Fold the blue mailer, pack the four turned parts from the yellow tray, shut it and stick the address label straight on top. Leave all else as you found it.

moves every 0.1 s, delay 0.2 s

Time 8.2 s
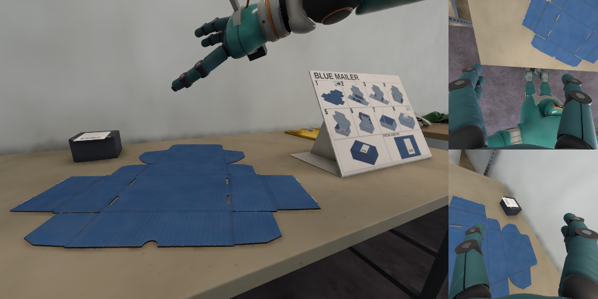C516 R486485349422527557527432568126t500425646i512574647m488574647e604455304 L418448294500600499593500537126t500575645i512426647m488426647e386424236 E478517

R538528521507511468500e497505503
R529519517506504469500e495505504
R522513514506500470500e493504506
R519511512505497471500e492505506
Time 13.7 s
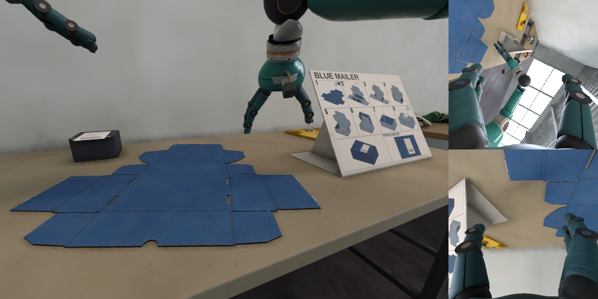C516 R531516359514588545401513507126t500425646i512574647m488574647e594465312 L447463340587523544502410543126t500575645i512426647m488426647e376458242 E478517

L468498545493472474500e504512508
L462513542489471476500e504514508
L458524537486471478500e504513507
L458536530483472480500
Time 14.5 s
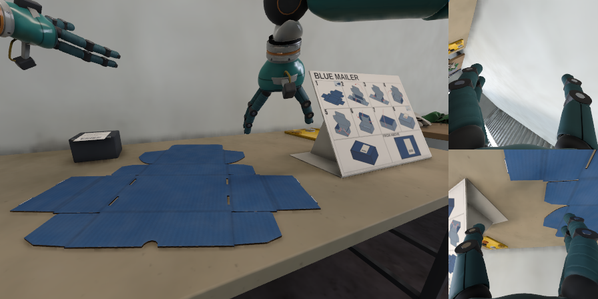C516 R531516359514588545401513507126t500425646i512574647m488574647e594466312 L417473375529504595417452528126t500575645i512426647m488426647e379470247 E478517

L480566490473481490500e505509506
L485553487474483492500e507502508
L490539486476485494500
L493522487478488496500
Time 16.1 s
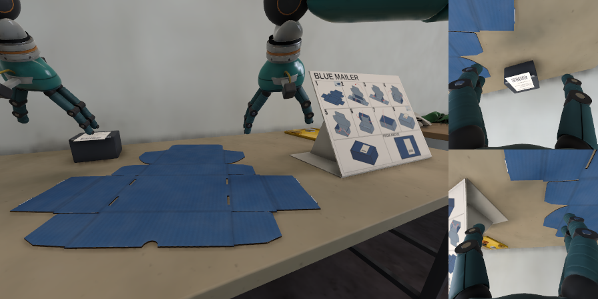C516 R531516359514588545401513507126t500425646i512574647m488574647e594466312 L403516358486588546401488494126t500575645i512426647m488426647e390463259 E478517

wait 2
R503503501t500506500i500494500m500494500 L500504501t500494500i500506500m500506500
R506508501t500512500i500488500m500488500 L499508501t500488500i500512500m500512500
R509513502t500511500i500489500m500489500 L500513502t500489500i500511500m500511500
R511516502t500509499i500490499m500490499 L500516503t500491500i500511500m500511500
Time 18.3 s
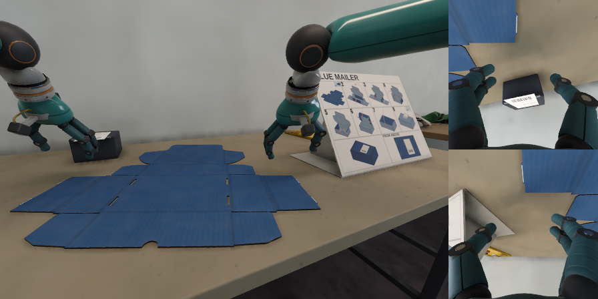C516 R542535362514588545401513507091t500445645i512554647m488554647e602471307 L403535361486588545401488494092t500555645i512445647m488445647e394472262 E478517

R500516496 L500516496
R501508491 L500507492
R501508487498498499500 L500504485499499501500
R500507486497497499500i500502500 L499504475498497501500
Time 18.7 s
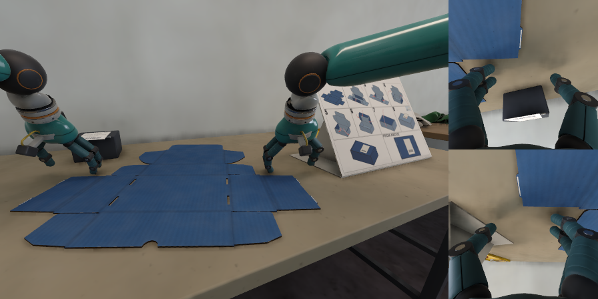C516 R542544362513588546401511507091t500445645i512553646m488554647e602475307 L403544361487588545401488494092t500555645i512446647m488446647e395477263 E478517

R499507485497495498500 L498504466498496500500
R498506483497494497500 L497504459497495500500
R497506482496493497500i500502501 L497504455496495501500
R497506482496493497500 L498504455496494501500i500501500
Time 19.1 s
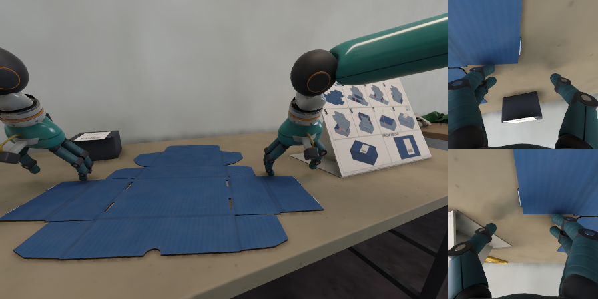C516 R541544357510589545401510502091t500445645i512553646m488554647e604474305 L403544349485589543401489489092t500555645i512446647m488446647e388475257 E478517

R496506482496493497500i500503501 L499504455496494501500e481491475
R496506481496493497500 L499504454496494501500e483490476
R496506481496493497500i500504501 L499503454496494500500
R496506481496493497500 L500503454496494500500
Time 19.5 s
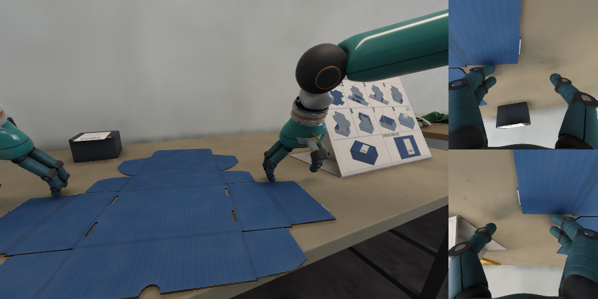C516 R539544350506590542401510493090t500445645i512552646m488554647e605473304 L402544330481590538403488481092t500554645i512446646m488446647e378472246 E478517

R495506481496494497500i500505501 L500503454496495501500
R495506481496493497500 L500503454496495501500
R495506481497493496500i500506500 L500503454496494500500
R494507480497493496500 L501503454496494500500
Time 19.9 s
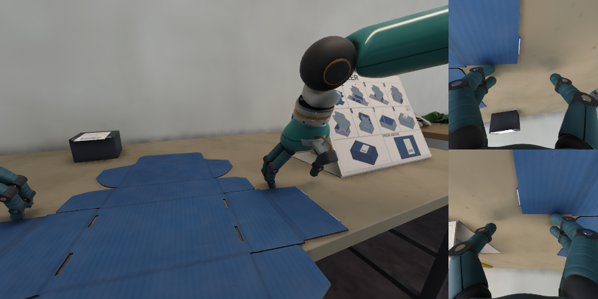C516 R537544343503592539402510484090t500445645i512552647m488554647e606473304 L401544311479592533404488473092t500555645i512446646m488446647e371469235 E478517

R493507479497493497500i500506500 L501503454496494500500e492492477
R494507480496493497500 L502503454496494500500i500500501e492491476
R495506482497494496500i500507500 L502503458497495500500
R496506485498495496500 L501503468497496500500
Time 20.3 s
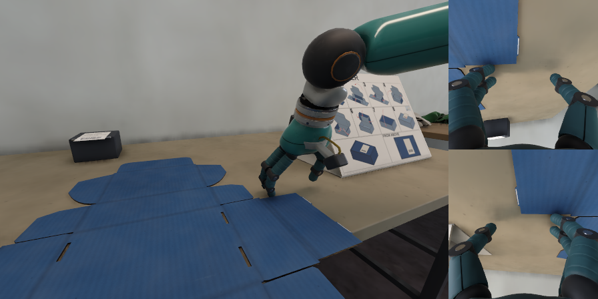C516 R533544336501593536404510475090t500445645i512552647m488554647e606473304 L401544292477593528407488465092t500555645i512446646m488446647e367466224 E478517

R497506489i500508500 L501503479
R499506494499498497500 L500503490498499501500i500502501
L500503496
Ri500509500
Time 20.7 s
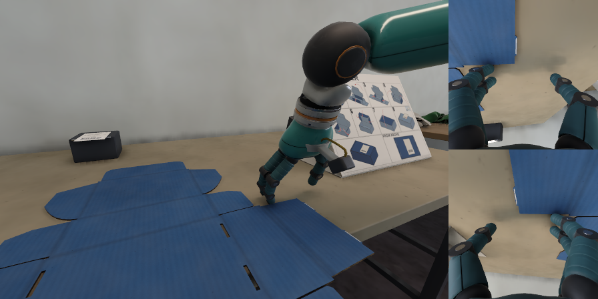C516 R531544331500594534405511470091t500445645i512552647m488554647e605474305 L402544280477594525409488460092t500555645i512445647m488446647e365464216 E478517

hold
R500500498i500509499 L498494500497498498500t500492500i500508500m500508500
R499488499e497493503 L495478502494494492500t500489500i500512500m500511500
R492477499499506499500i500507499e490491508 L494476506492490484500t500490500i500511500m500511500
R482474497497516501500i500498500 L494493506490486477500t500494500i500511500m500512500
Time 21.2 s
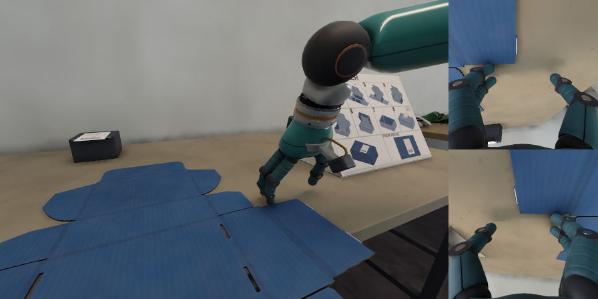C516 R532544331500594533406511469092t500445645i512555647m488554647e604473305 L402543280478595523409489459089t500553645i512447647m488447647e365463216 E478517

R475482494496523503500i500494501 L495507507489484474500t500496500i500512500m500512500
R471491493496525504500 L495509509489483473500t500496500i500512500m500512500
R471497492496526504500i500496500 L496506511489483473500t500492500i500512500m500512500
R470499491495526505500 L497502513489483473500t500488500i500512500m500512500
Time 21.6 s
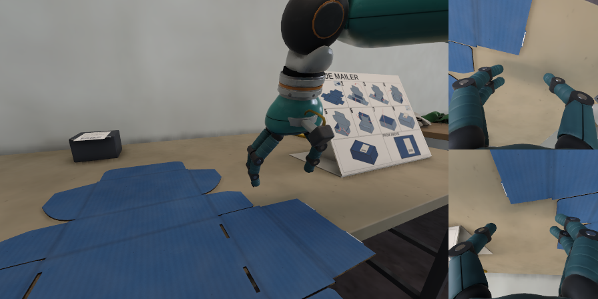C516 R525534329505595529401508488093t500445645i512558646m488554647e597472310 L400538282505600507419508442064t500543645i512462647m488462647e365460213 E478517

R469500490495526505500 L497497516490483472500t500488500i500513500m500513500
R469500490495526504500 L495494519490483472500t500488500i500512500m500511500
R468499491496526505500 L493492522489482473500t500488500i500506500m500506500
R466498491496526505500 L493491525489482474500t500497500i500502499m500502499
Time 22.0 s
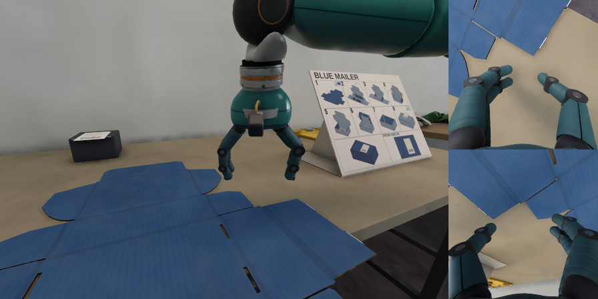C516 R512533325508598520404502527092t500445645i512554647m488554647e582479317 L399539288544590496443525421038t500531646i512476647m488477647e365466218 E478517

R466499490495526505500e468502506 L494491529491480475500t500493498i500508498m500508498
R465499490495526505500e469494506 L496494533492477476500t500497500i500502500m500502500
R464500490496526505500e469498504 L498498536493475478500t500494498i500504499m500504499e512534515
R462503490496526505500e468506501 L500505538494473481500t500485495i500510496m500510496e512540509
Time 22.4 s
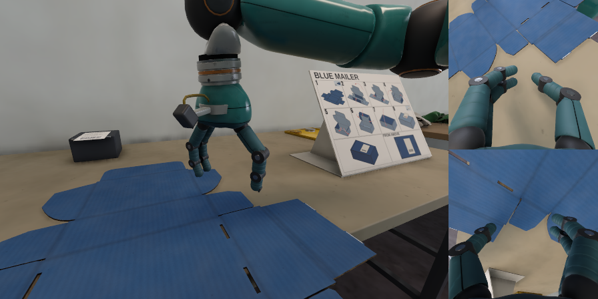C516 R497533321507599510421499562092t500445645i512554646m488554647e568482320 L397534299576565501478526406021t500522645i512484646m488484646e369477228 E478517

R461511491496524505500 L500509539494472483500t500499500i500500499m500501500e511538502
R460523490496521504500 L500513541495470485500t500495499i500503499m500503499e510537497
R470525491497514503500 L499517541495469486500t500506504i500493503m500493503e510536492
R486513495499506502500 L496518540495468487500t500504502m500494502e511535489
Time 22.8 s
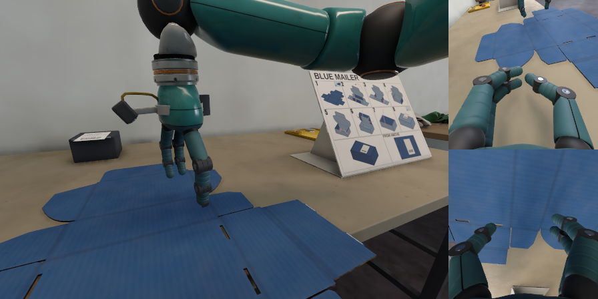C516 R480535317502600503450499587092t500445645i512554646m488554647e554484321 L397534316587541527523516404003t500511642i512491644m488491644e374492233 E478517

R498504499 L496515529496475490500e509528490
L497507514499487496500e504514493
Li500499500
hold
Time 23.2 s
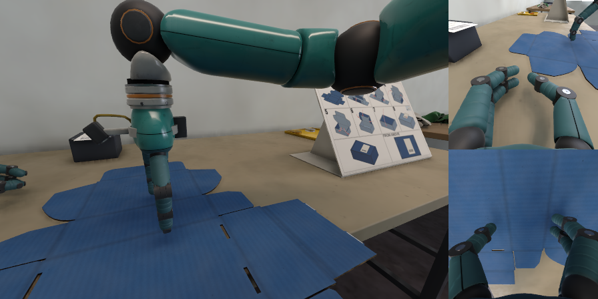C516 R472541314500600500462500593092t500445645i512554646m488554647e547489320 L396541333576528559562500421014t500516645i512485647m488485647e379506230 E478517

hold
B496500500
B484498498
B468497496
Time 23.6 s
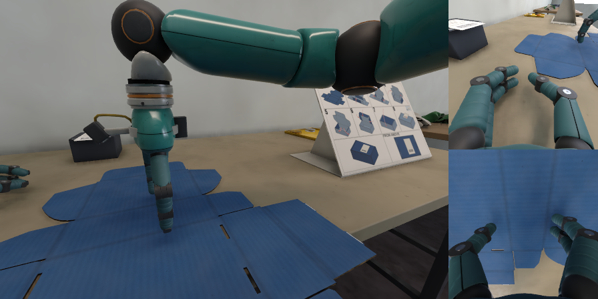C516 R472541315500600500462500592092t500445645i512554646m488554647e547489320 L396541334573528562565500424015t500517645i512484647m488484647e379507229 E478517

B455496495
B450495495
B455496495
B468497497
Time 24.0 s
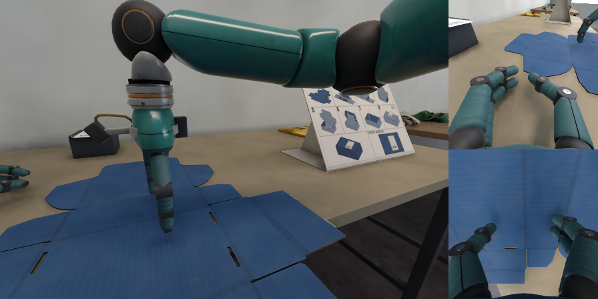C516 R472541315500600500462500592092t500445645i512554646m488554647e547489320 L396541334574528562564500423015t500517645i512484647m488484647e379507229 E478517

B484499499
hold
hold
hold
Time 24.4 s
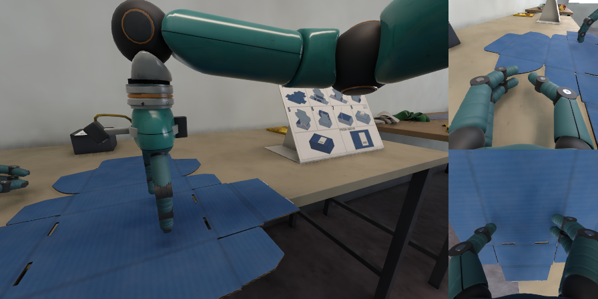C516 R472541315500600500462500592092t500445645i512554646m488554647e547489321 L395541334573528562565500424015t500517645i512484647m488484647e378507230 E477517

hold
hold
hold
hold
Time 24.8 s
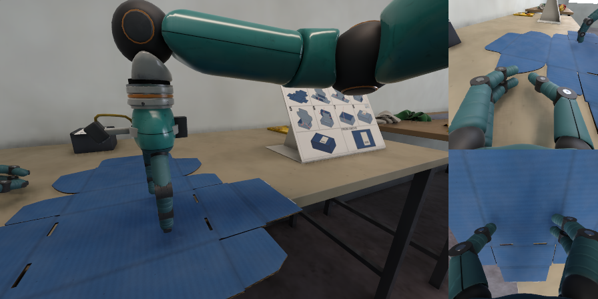C516 R472541315500600500462500592092t500445645i512554646m488554647e547489320 L396541334573528562564500424015t500517645i512484647m488484647e378507229 E478517

E506501
E526506
E555513
E577518
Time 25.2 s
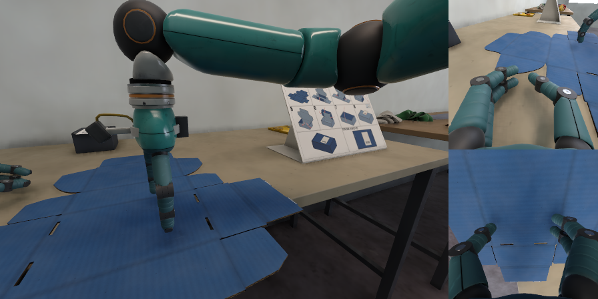C516 R474541315500600500463500593092t500445645i512554646m488554647e549489319 L397541335574528561563500423015t500517645i512484647m488484647e379507231 E478517

E581519
E560514
hold
hold
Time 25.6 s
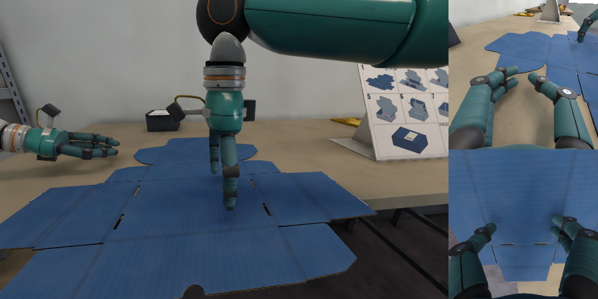C520 R501539318500600500492500600092t500445645i512554646m488554647e574487300 L434540360589528536538500407015t500517645i512484647m488484647e386505266 E496521

hold
hold
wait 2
R499507499
R498513499
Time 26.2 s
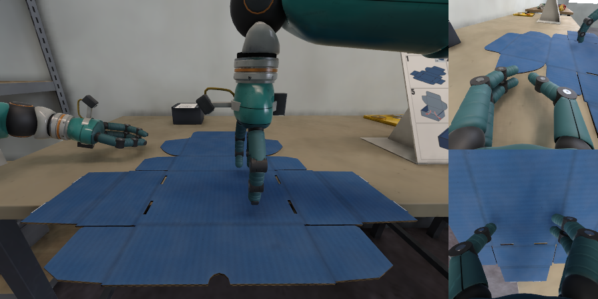C522 R508539317500600500500500600092t500445645i512554646m488554647e580487294 L445539364591528529531500405015t500517645i512484647m488484647e389505274 E500522

R499513499503501500500
R500509498506501500500
R500503497511500500500
R500501496515500500500
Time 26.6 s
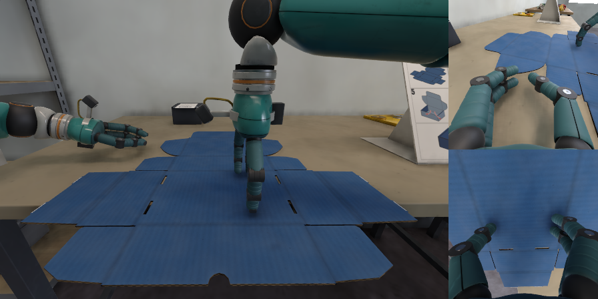C522 R508543317500600502501498600092t500445645i512554646m488554647e580489293 L445539364591528529531500405015t500517645i512484647m488484647e389505274 E500522

R500501496516500500500
R500501496516500500500 L503500501
R500502497514500500500 L516502506
R500502498511500500500t500500501 L531503511
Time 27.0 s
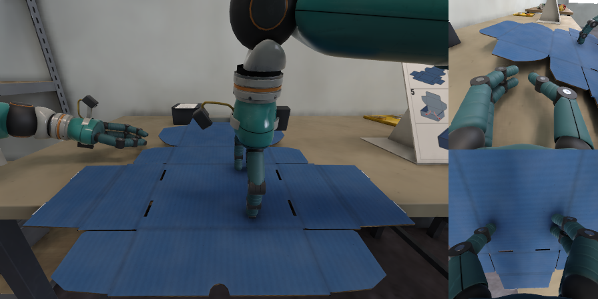C521 R508542316500598520500480598092t500445645i512554646m488554647e582489292 L445539364591528529531500405015t500517645i512484647m488484647e389505274 E500522

L538503514
L539503514
L539503513
L536503512501500500500
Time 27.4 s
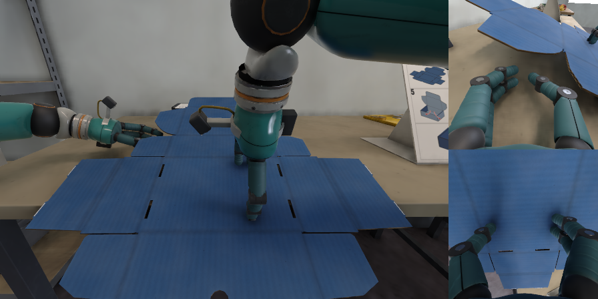C521 R508541315500594535500465594092t500445645i512554646m488554647e583490292 L456540367592528529530500405015t500517645i512484647m488484647e395506278 E500522

L522502509507503501500
L507501505514506502500
R500504501500500500500 L499501501517507503500
R500505502497500500500 L499500500517508503500
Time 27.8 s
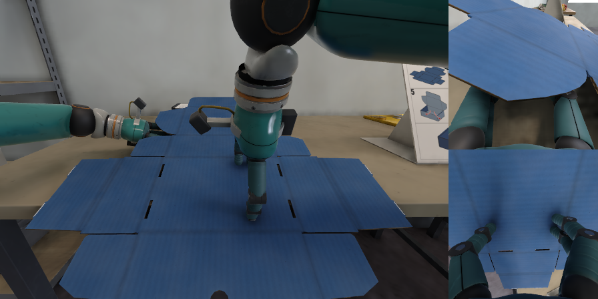C521 R508541315500594534500466594092t500445646i512554646m488554647e582490292 L470541372592527529529504404016t500517645i512484647m488484647e405508283 E500522

R501507504492500500500 L499493499517508503500e502495504
R501509505487501500500 L500486497517507502500e495495501
R501511505485501500500t500499500 L500483495517507502500e492497498
R500512504484500500500 L500480495517508502500
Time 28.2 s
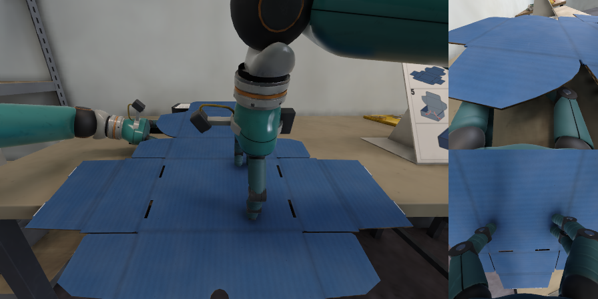C521 R508542316500596528500472596092t500445646i512554646m488554647e582489292 L470540372594524525517530406016t500517645i512484647m488484647e409507285 E500522

R500512503486500500500 L500478496517508503500
R500512502488500500500 L500476496517509503500
R500511501493500500500 L500477495516510503500
R500510499497500500500 L501477494516510503500
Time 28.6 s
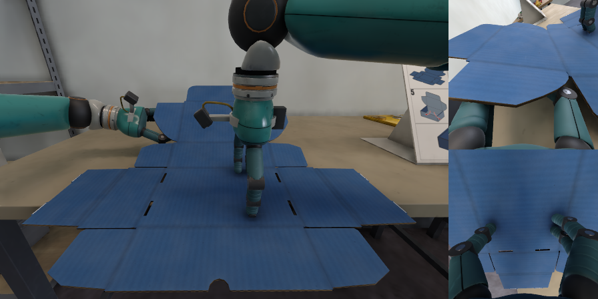C521 R508543317500600507500493600092t500445645i512554646m488554646e580489293 L470532369596520520506554416015t500517645i512484647m488484647e405506284 E500522

Rm500501500 L501478492516509503500
L500478490516509503500
Ri500500501 L500479488516509503500
L501480487516510502500
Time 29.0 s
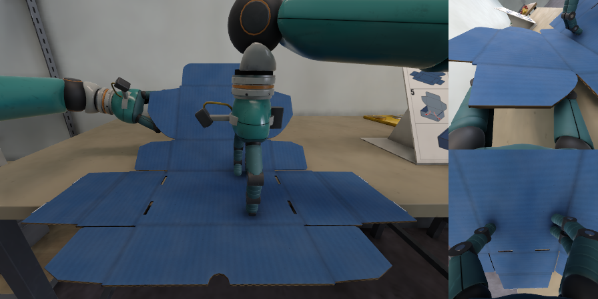C521 R508544317500600501500499600092t500445645i512554646m488554646e579490293 L470522366597520512493573432015t500517645i512484647m488484647e404502285 E500522

Rt500500501 L500481485516510503500
Rm500501501 L500481485515510504500e488491498
L500483483515510505500e487490497
L500484483515510504500i500499500e489492497
